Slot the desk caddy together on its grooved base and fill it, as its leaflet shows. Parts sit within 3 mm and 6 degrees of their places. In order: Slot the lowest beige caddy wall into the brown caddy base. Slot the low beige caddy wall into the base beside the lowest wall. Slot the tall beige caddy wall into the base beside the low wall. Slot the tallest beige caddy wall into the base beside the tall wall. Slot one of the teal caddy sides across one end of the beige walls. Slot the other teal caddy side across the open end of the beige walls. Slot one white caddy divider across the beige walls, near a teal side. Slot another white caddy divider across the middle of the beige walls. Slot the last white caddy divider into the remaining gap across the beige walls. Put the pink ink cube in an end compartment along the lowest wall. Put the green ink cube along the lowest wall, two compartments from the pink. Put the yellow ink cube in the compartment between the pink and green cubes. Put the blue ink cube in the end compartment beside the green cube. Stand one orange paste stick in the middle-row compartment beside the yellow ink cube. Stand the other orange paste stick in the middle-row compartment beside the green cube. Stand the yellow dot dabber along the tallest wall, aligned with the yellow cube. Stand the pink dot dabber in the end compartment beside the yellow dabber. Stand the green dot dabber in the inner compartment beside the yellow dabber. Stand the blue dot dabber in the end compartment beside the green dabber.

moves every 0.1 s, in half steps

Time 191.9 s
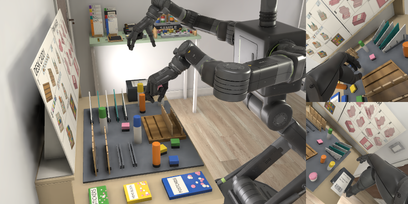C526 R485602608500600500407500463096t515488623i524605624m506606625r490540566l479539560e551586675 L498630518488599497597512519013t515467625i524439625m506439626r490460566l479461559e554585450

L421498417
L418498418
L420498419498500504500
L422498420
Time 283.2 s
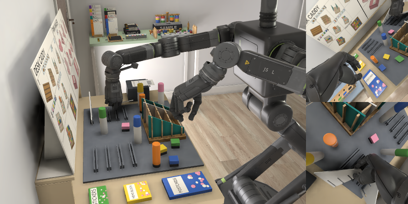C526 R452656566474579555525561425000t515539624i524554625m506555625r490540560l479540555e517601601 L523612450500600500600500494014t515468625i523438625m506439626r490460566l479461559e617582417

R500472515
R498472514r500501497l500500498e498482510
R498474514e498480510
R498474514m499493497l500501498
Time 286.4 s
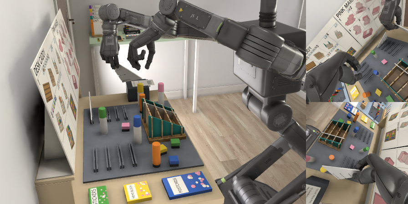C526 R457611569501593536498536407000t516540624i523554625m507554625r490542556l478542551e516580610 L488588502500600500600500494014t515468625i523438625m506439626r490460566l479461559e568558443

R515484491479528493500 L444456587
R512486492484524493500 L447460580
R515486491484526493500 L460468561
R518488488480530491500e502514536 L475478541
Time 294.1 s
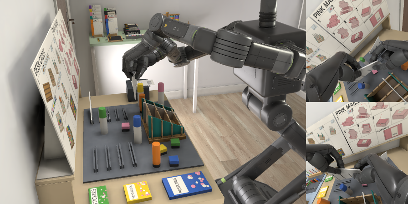C526 R480614538487549414401499515000t515540624i524554625m506555625r490543556l478542550e534627642 L480607523498600503600502497000t515460624i523446625m506446626r490460564l479460557e554563457

Lr500500497l501500498
Lr500500497l501499498
Lr500500497l501499498
L503496499500498500500
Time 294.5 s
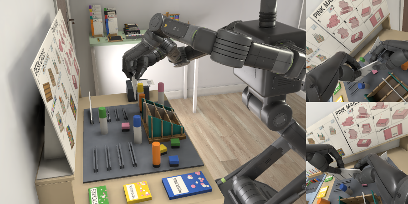C526 R480614538487549414401499515000t515540624i524554625m506555625r490543556l478542550e534627642 L480607523498600503600502497000t515460625i523446625m506446626r490460560l479460554e554563457

Lr500499497l500500498
hold
Rt501508498i499496499m500497499 L501498498r500499498l500500498
Rt499500500i500499500m500499500
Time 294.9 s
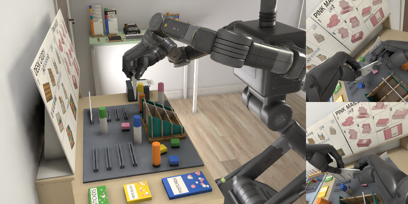C526 R480614538487549414401499515000t515540625i524555626m506555625r490543556l478542550e534627642 L480607523498600503600502498000t515460625i523446625m506446626r490459558l479460552e554563458

Rt500499500i500501500m500501500 Lr499499498l500499499
Rt500499500i500502500m500502500
Rt500499499i500502499m500503499
Rt500498500i500503500m500503500
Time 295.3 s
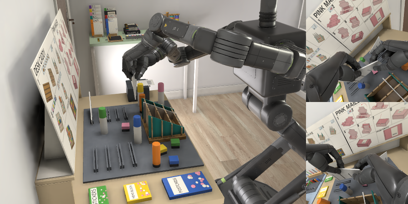C526 R480614538487549414401499515004t515538624i524557625m506558625r490543556l478542550e534627642 L480607523498600503600502498000t515460625i523446626m506446626r490458556l478459551e554563458

Rt500494500i500505500m500505500r500499504l500499503
Rr500499503
Rr500498506l501498506
Rr500499504l500499503
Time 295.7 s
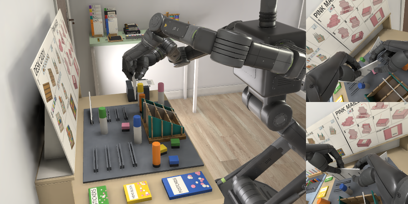C526 R480614538487549414401499515014t515532624i524561625m506562625r490541561l478540555e534627642 L480607523498600503600502498000t515460625i523446626m506446626r490458556l478459551e554563458

R504494506
R505488518r500500502l500500502
R508482527r500500502e505482528
R507478534r500500502
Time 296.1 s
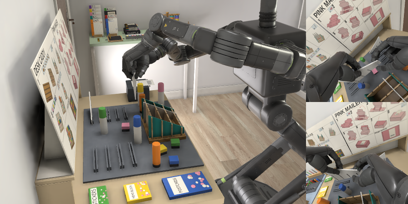C526 R481612542486549414401498515015t515532624i524562625m506562625r490541564l478540558e534626645 L480607523498600503600502498000t515460625i523446626m506446626r490458556l478459551e554563458

R507476534r500500502l501500502
R507478534
R508484532502498501500
R507490534508496501500r500500501l500499501
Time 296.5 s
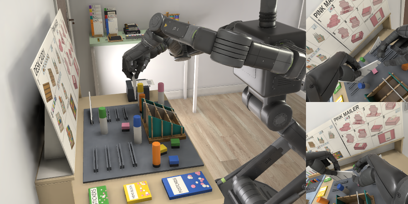C526 R482609548487550414401498514015t515532624i524562625m506562625r490541566l479540559e537622652 L480607523498600503600502498000t515460625i523446626m506446626r490458556l478459551e554563458

R507496543516492503500
R509498559526488505500
R509498569533484506500
R510498568535482505500
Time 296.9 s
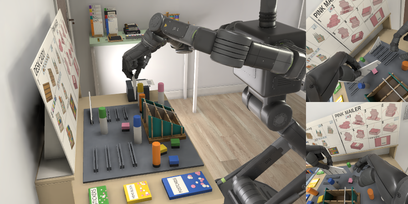C526 R484609560492564424400494505015t515532624i524562625m506562625r490541566l478539560e540615661 L480607523498600503600502498000t515460625i523446626m506446626r490458556l478459551e554563458

R509498563535482505500
R510498557535480505500
R509498554535480505500
R510498552537482505500
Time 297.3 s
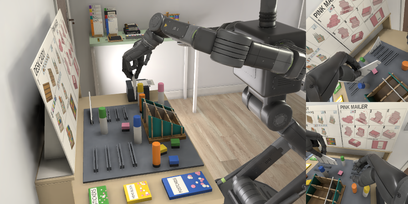C526 R486610573499580440401491490015t515532624i524562625m506562625r490541566l478539560e544607668 L480607523498600503600502498000t515460625i523446626m506446626r490458556l478459551e554563458

R510498552536482507500
R510498552536482507500
R510498552535482505500
R510498552537482505500
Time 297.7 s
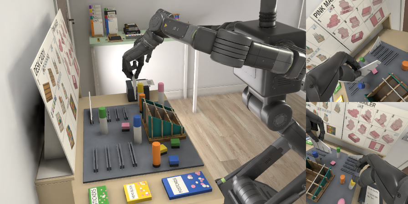C526 R487611584502592462403492476015t515532624i524562625m506562625r490541566l478539560e546602671 L480607523498600503600502498000t515460625i523446626m506446626r490458556l478459551e554563458

R509500554537480505500
R510500557535482505500
R512500562535482505500
R515502566535482505500
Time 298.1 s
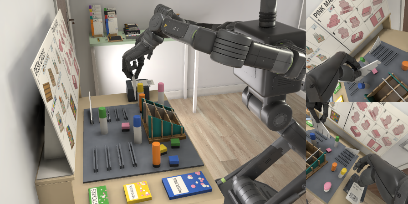C526 R489612597502599485407496462015t515532624i524562625m506562625r490541566l478539560e549598673 L480607523498600503600502498000t515460625i523446626m506446626r490458556l478459551e554563458

R512502562531484505500
R509500550523488503500
R506498531514492504500
R504498515
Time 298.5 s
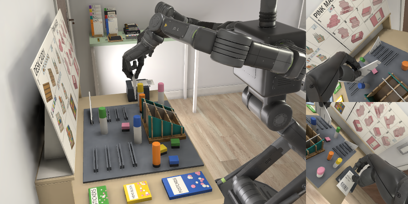C526 R490612607500600499411500455015t515532624i524562625m506562625r490541566l478539560e553596677 L480607523498600503600502498000t515460625i523446626m506446626r490458556l478459551e554563458

R504498502502500501500
hold
hold
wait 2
Lt501482493i499507497r500499499l500500499
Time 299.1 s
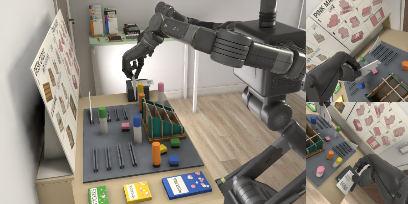C526 R490612607500600500410500456015t515532624i524562625m506562625r490541566l478539560e553596677 L480607523498600503600502498000t515460625i523446626m506446626r490458556l478459551e554563458

R503498497
hold
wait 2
L503496499
L504494500
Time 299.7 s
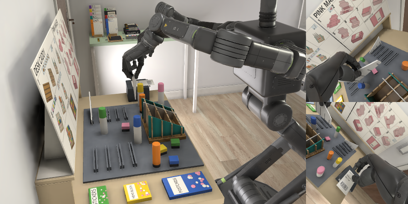C526 R491612607500600499410500456015t515532624i524562625m506562625r490541566l478539560e553596677 L480607523498600503600502498000t515460625i524445625m506446626r490457555l478459550e554563458

L514498502
L525506502
L535516505499504502500
L537520505499512502500
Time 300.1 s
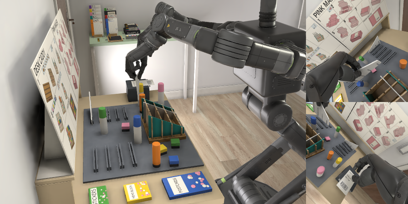C526 R491612607500600499410500456015t515532624i524562625m506562625r490541566l478539560e553596677 L484609524498600503600502497000t515460625i524445625m506446626r490457555l478459550e555563456

L535518505498522504500
L530514502496532505500e516508474
Re500494500 L525512502495538507500
L523510503496538505500
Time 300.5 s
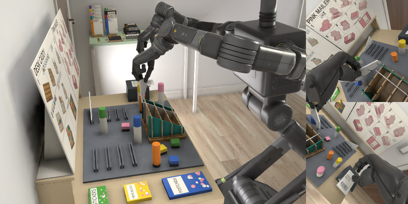C526 R491612607500600500410500456015t515532624i524562625m506562625r490541566l478539560e553596677 L489612525495600501597505478000t515460625i524445625m506446626r490457555l478459550e557565451

L521508503496538505500
L519508502498538505500
L517508501498534505500
L515506500498530505500
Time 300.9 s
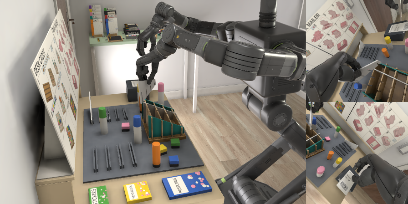C526 R491612607500600499410500456015t515532624i524562625m506562625r490541566l478539560e554596677 L493614526492600500588507454000t515460625i524445625m506446626r490457555l478459550e560569447

L514504502496528505500
L514506502496530505500
L516508503498532505500
L517508501498536505500e512512483
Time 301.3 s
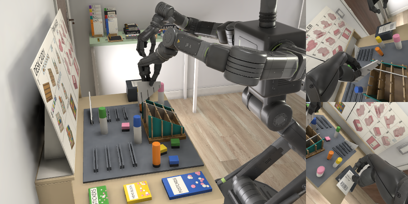C526 R491612607500600499410500456015t515532624i524562625m506562625r490541566l478539560e554596677 L495616526488599499577509437000t515460625i524445625m506446626r490457555l478459550e561572444

L520508500496538505500
L520508500495540507500
L521510503495540507500
L519508502497540507500
